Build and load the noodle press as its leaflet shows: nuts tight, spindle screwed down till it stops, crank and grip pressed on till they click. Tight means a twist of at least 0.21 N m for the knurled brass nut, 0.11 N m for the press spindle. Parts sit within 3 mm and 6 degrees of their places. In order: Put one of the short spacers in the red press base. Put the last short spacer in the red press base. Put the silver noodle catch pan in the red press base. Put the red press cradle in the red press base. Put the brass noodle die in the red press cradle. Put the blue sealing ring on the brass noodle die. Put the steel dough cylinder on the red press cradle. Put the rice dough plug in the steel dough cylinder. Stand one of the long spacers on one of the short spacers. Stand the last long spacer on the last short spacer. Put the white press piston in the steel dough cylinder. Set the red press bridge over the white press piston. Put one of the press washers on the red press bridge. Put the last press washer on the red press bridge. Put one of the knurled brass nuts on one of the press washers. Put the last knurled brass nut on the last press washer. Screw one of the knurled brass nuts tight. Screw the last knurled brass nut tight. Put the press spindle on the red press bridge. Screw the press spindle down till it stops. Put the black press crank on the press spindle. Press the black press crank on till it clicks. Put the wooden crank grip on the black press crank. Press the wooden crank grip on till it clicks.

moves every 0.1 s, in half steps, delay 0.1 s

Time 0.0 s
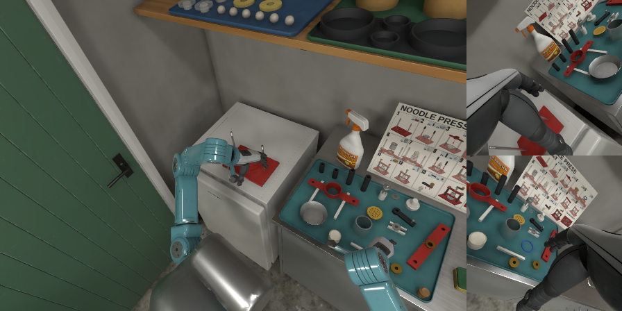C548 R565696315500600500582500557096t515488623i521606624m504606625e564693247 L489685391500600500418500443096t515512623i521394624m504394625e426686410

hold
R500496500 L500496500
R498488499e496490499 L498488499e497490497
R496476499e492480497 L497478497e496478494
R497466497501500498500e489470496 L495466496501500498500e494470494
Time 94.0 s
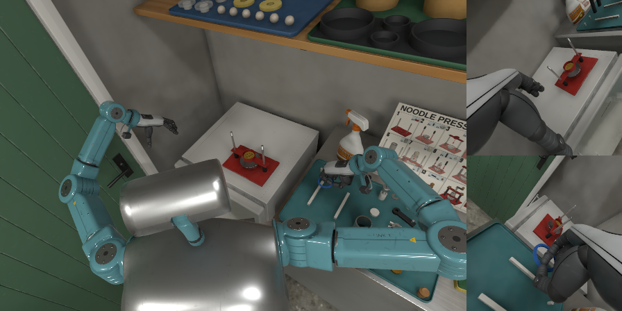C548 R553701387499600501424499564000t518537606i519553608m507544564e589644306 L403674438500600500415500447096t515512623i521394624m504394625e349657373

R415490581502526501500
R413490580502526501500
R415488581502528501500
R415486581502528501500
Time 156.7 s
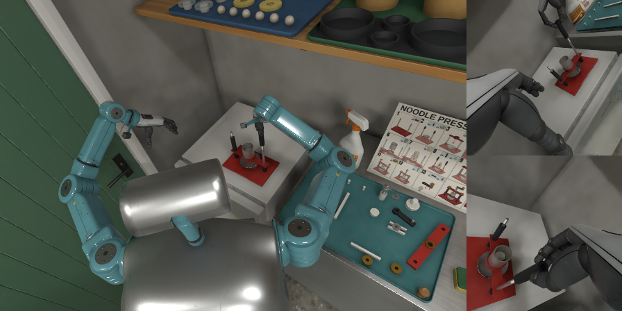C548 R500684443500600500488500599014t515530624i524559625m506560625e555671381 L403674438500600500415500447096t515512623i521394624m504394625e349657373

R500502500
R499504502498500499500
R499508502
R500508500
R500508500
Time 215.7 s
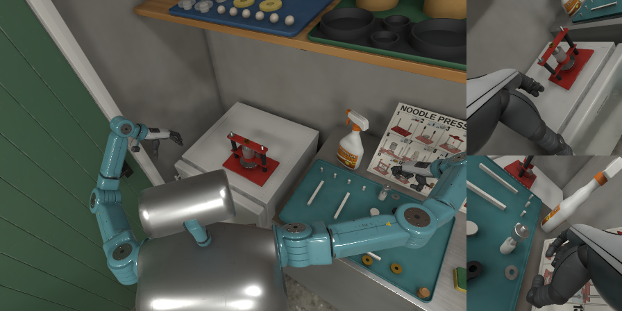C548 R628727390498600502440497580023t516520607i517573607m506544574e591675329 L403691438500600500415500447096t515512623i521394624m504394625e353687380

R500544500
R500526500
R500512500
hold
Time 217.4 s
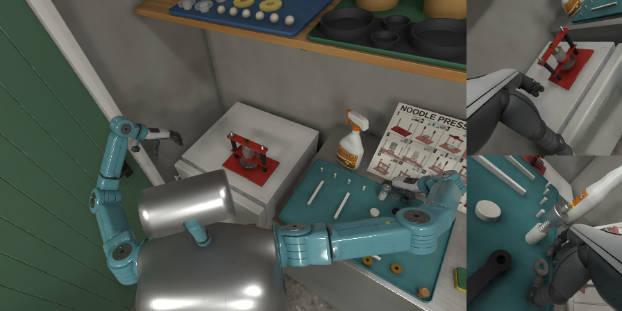C548 R624742386499600501440499580023t516520606i517573607m506544574e591673324 L403691438500600500415500447096t515512623i521394624m504394625e353687380

hold
Rt500503500i500498500
Rt500505500i500495500
hold
Rt501504500i501496500
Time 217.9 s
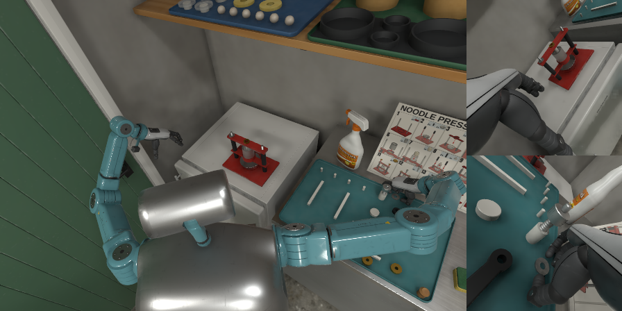C548 R624742386499600501440499580019t516523606i517570607m506544574e591673324 L402691438500600500415500447096t515512623i521394624m504394625e353687380

Ri501496500
Rt501503500i501496500
Ri500496501
Rt501504501i500496501
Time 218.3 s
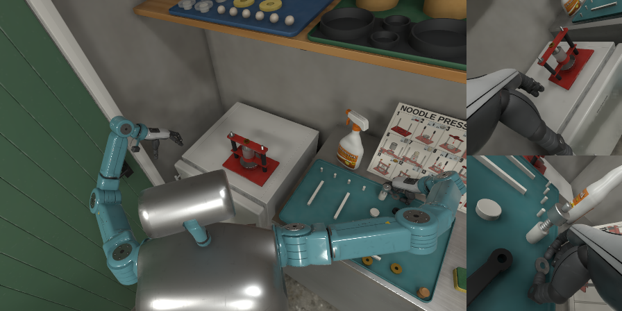C548 R624742386499600501440499580013t517525606i518565607m506544574e591673324 L402691438500600500415500447096t515512623i521394624m504394625e353687380

Ri500496501
Rt500501500i500498500
Rt500501499i500498499
Rt500503498i500497498m500500497
R500504500
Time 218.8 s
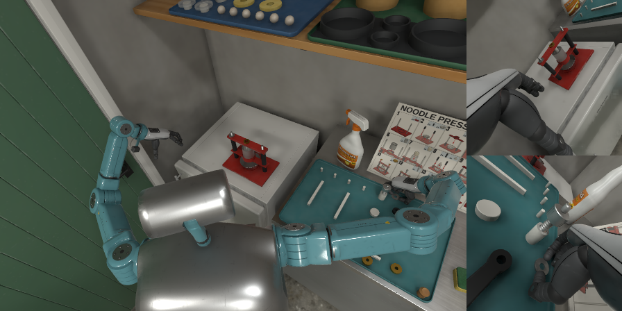C548 R624742386499600501440498580012t517526606i518564608m506544573e591673324 L402691438500600500415500447096t515512623i521394624m504394625e353687380

R500496500m500500497
R499484502t500502499m500500497
R499468502
R500454500m500500497
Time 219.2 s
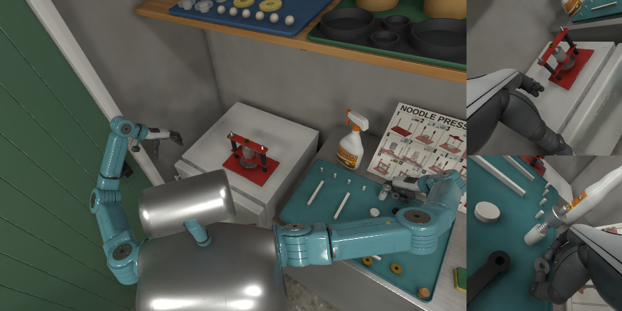C548 R623738387499600501440499580012t517527607i517565608m506544569e591672323 L403691438500600500415500447096t515512623i521394624m504394625e353687380

R501438498
R497424501m500500497
R492408506
R480400510500502500500
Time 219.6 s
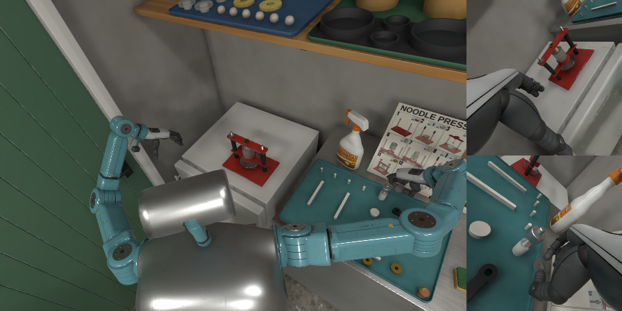C548 R623723387499600501440499580012t517527607i517565608m506544566e591668320 L403691438500600500415500447096t515512623i521394624m504394625e353687380

R455410521500506500500m500501498
R430430531499510502500
R410458541499512502500
R402480547500512500500
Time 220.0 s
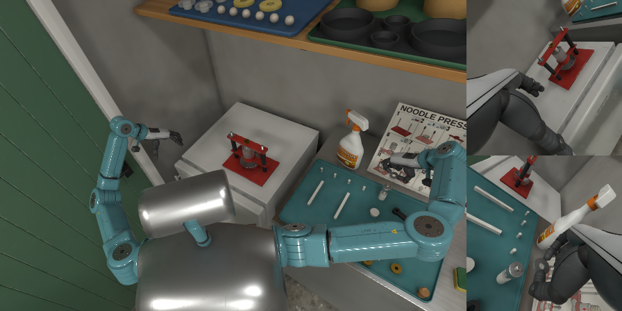C548 R610708393499600500445499584012t517527607i517565608m506545564e589660314 L403691438500600500415500447096t515512623i521394624m504394625e353687380

R397492547502512501500
R397494547501512503500
R397494549501512503500
R395496549502512501500
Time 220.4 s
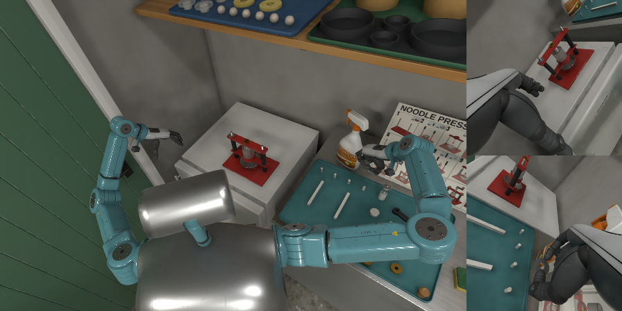C548 R588706403500600500453500588012t517527607i517565608m506545564e588657313 L403691438500600500415500447096t515512623i521394624m504394625e353687380

R395496549502512501500
R397494547502512501500
R397494547499512502500e503500546
R397494547501514503500
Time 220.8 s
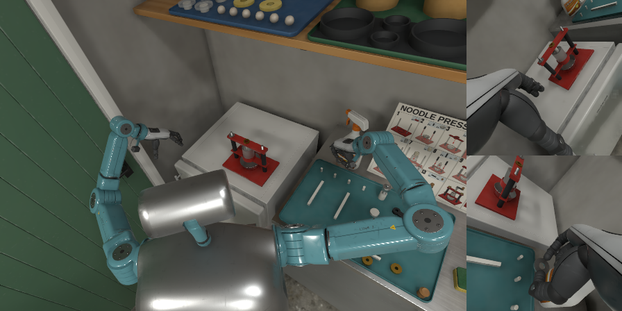C548 R567705413500600500461500592012t517527607i517565608m506545564e589656321 L403691438500600500415500447096t515512623i521394624m504394625e353687380

R407496544501512503500
R419496538502512501500e490480554
R423494539500512500500e471432555
R409490543502510501500e450404565
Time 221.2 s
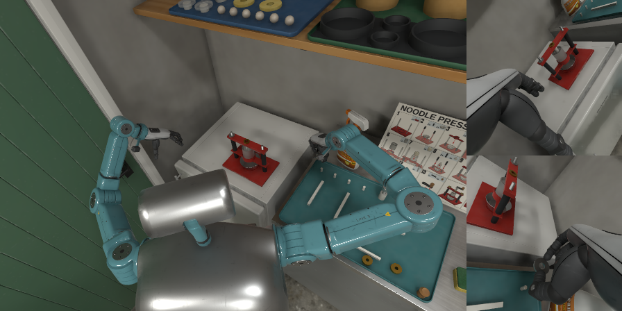C548 R549704421500600500469500595012t517527607i517565608m506545564e586650333 L403691438500600500415500447096t515512623i521394624m504394625e353687380

R399492548501510503500
R397494549502512501500
R397494549502514501500
R395492549502512501500e422452579
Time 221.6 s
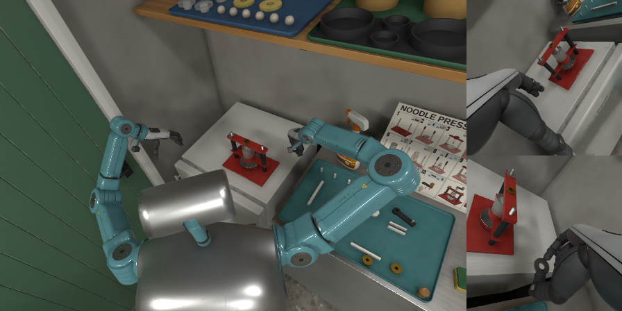C548 R527703431501600500477500597012t517527607i517565608m506545564e570632349 L403691438500600500415500447096t515512623i521394624m504394625e353687380

R397492547501512503500e438486578
R407494544501512503500e450506574
R419496540502512501500e458516566
R434502532502508501500e464518555
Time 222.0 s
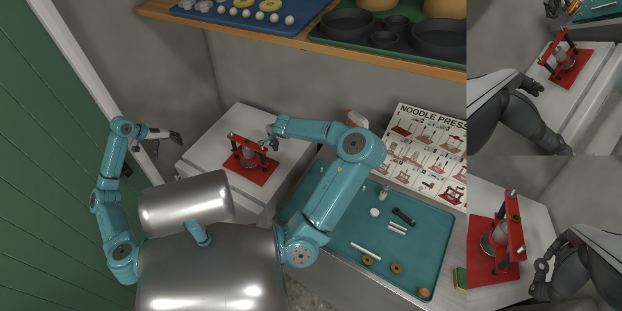C548 R507702440500600500485500599012t517527607i517565608m506545564e559631365 L403691438500600500415500447096t515512623i521394624m504394625e353687380

R452512522502506501500e476518540
R477516513e489518526
R492514506e500514513
Re503508503
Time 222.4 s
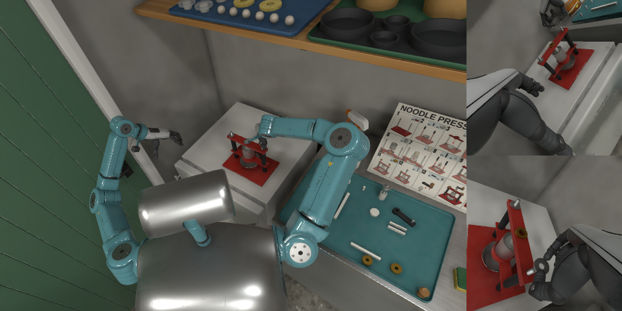C548 R501705443500600501488499599012t517527607i517565608m506545564e556635371 L403691438500600500415500447096t515512623i521394624m504394625e353687380

hold
hold
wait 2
R500502500499500502500
R502502501499500504500e512514502
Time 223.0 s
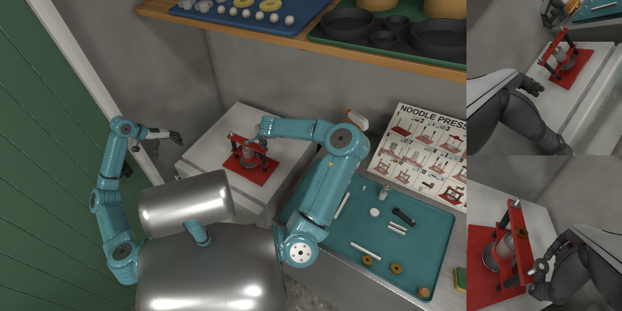C548 R501705443500600501488499599012t517527607i517565608m506545564e556635371 L403691438500600500415500447096t515512623i521394624m504394625e353687380

R502502501499500508500e521522501
R504502501498500512500e526526498
R504502501499500515500
R504502501499500516500
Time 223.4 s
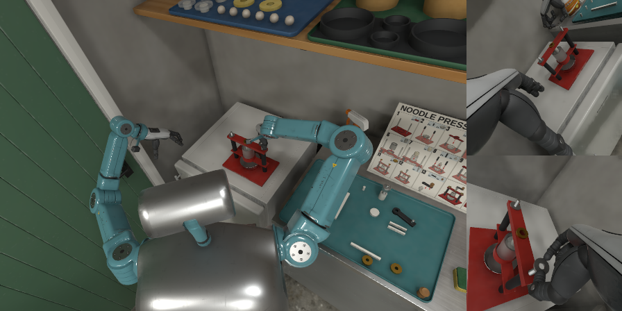C548 R501705443493600500488499599012t517527607i517565608m506545564e561640371 L403691438500600500415500447096t515512623i521394624m504394625e353687380

R504502501497500514500
R502502501499500510500
R500506500
R500510500499500502500
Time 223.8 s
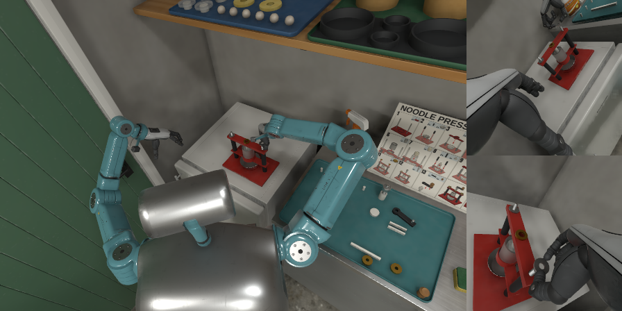C548 R501706444484599499488499599012t517527607i517565608m506545564e563642370 L403691438500600500415500447096t515512623i521394624m504394625e353687380

R500510500
R500510500
R500510500
R500510500
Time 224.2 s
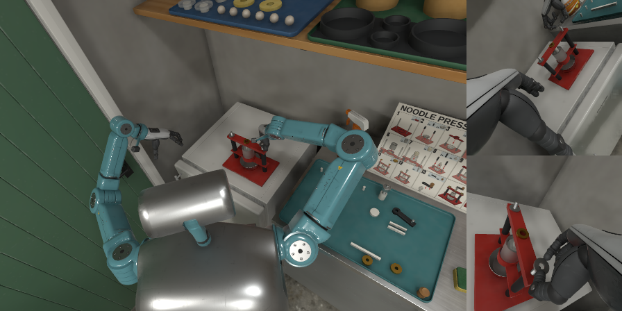C548 R501708444484599499488499599012t517527607i517565608m506545564e563643371 L403691438500600500415500447096t515512623i521394624m504394625e353687380

R500510500
R500510500
R500512500t499501499
R499514502
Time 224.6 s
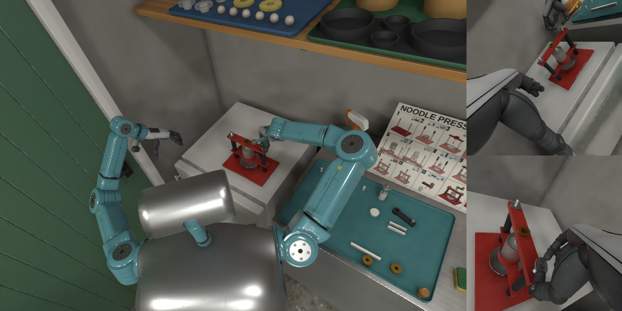C548 R501710443484599499488499599012t518527606i517565608m506545564e563643371 L402691438500600500415500447096t515512623i521394624m504394625e353687380

R499512502
R500510500
R500510500
R502510501t499501499m500500501
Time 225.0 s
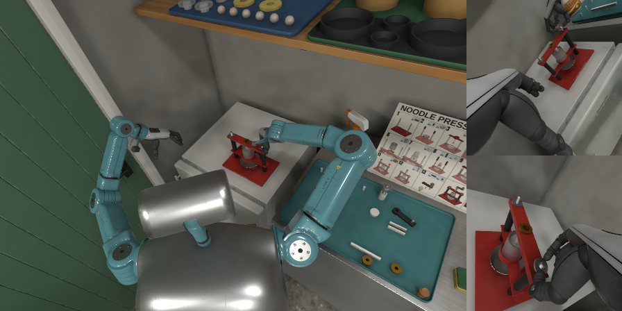C548 R501712444484599499488499599012t517527607i518564608m506545564e563644372 L403691438500600500415500447096t515512623i521394624m504394625e353687380

R502510501t499500499i500497499m500499502
R500508500
R500506500m500499502
Rm500500502
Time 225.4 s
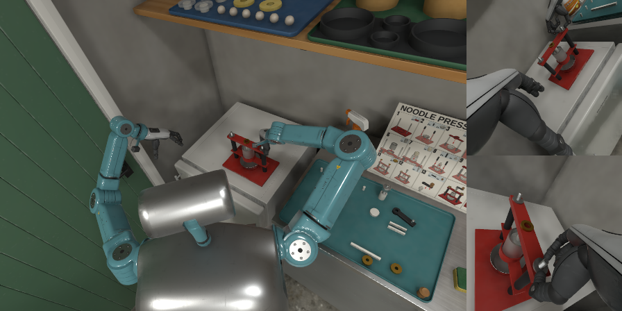C548 R501714444484599499488499599012t516526606i518564608m506544566e563645372 L403691438500600500415500447096t515512623i521394624m504394625e353687380

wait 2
Ri500499500
Ri500499500
Rt500499500i500501500m500500499
Rt500498500i500502500
Rt500497500i500503500
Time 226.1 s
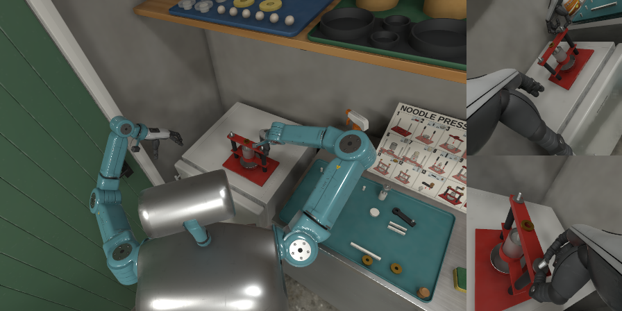C548 R501714444484599499488499599013t516526606i518564608m506544567e563645372 L403691438500600500415500447096t515512623i521394624m504394625e353687380

Rt499495500i499506500m500500501
Rt500494500i499507500m500499504
Rt500496500m500500505
Rt501499500m500500505
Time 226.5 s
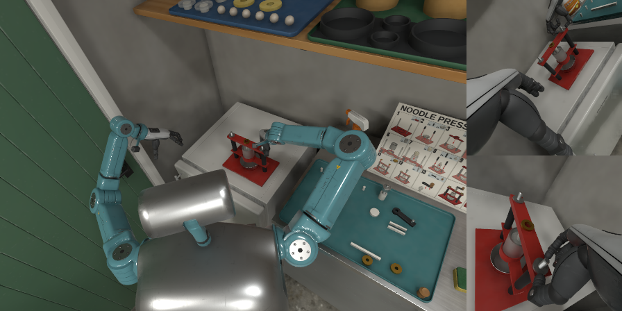C548 R501714444484599499488499599022t516520606i517571608m506543569e563645372 L403691438500600500415500447096t515512623i521394624m504394625e353687380

Rt501502500
R500498500t500502500m500500502
R500492500
R500482500m500500501
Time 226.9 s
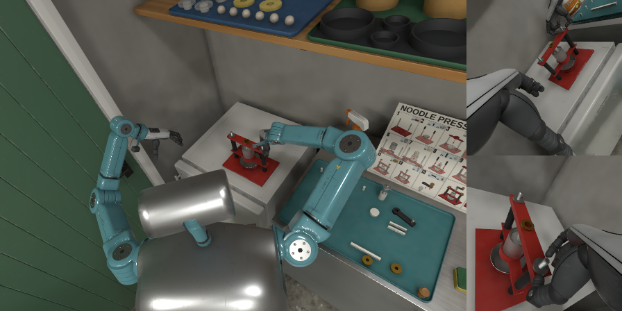C548 R501714444484599499488499599022t517521606i517572608m506544573e563644372 L403691438500600500415500447096t515512623i521394624m504394625e353687380

R500470500
R500466500
R500472500
R500482500
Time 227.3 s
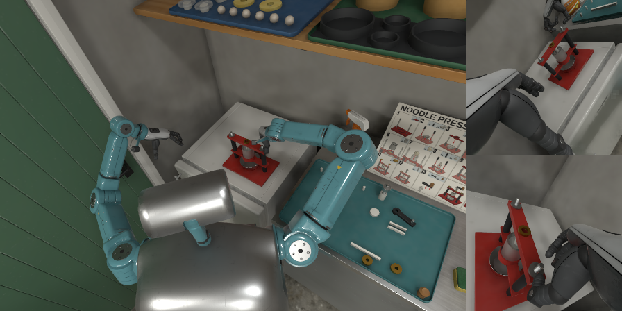C548 R501708444484599499488499599021t516521606i517572608m506544574e563642370 L403691438500600500415500447096t515512623i521394624m504394625e353687380

hold
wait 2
Rt501500501i500501501
Rt501496507i499506509
Rt503486515i498517516
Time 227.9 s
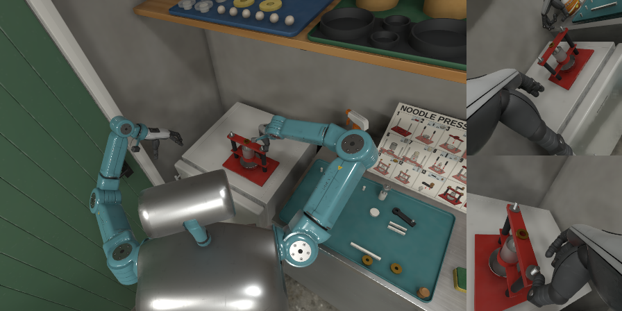C548 R501707444484599499488499599022t517521607i517573609m506544574e563642370 L403691438500600500415500447096t515512623i521394624m504394625e353687380

Rt500475516i499527514
Rt500473510i500522507
Rt499481502i501511501
Rt498492499i501505499
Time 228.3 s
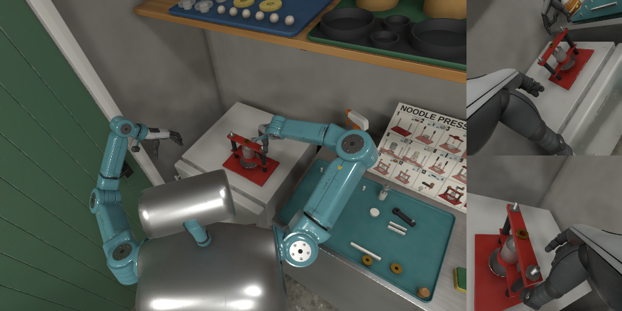C548 R501707444484599499488499599064t518494624i515602625m506544574e563642370 L403691438500600500415500447096t515512623i521394624m504394625e353687380

Rt497496499i500503499
hold
Rt499499500
hold
R504498501
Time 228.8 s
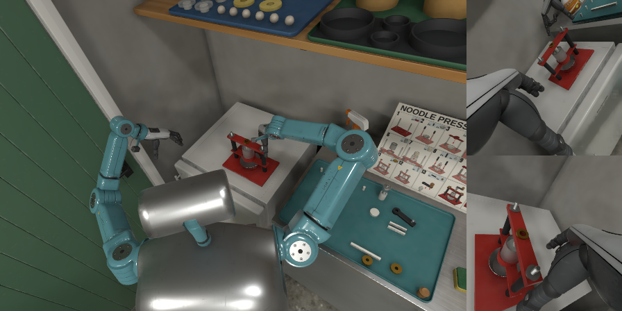C548 R501707444484599499488499599071t515488623i515605624m506544574e563642370 L403691438500600500415500447096t515512623i521394624m504394625e353687380

R510494501501502498500
R519490500501502496500
R527486501504504495500
R538482500504504495500
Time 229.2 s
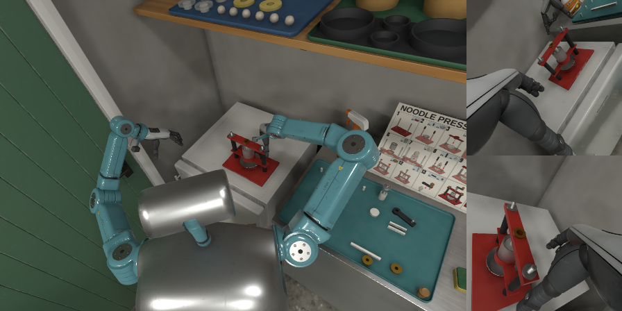C548 R504705444486599500489499599071t515488623i515605624m506544574e564641368 L402691438500600500415500447096t515512623i521394624m504394625e353687380

R545478498503506492500e510484476
R554474497503506491500e510478470
R558468497504508489500e514478465
R568466493503510491500e518482460
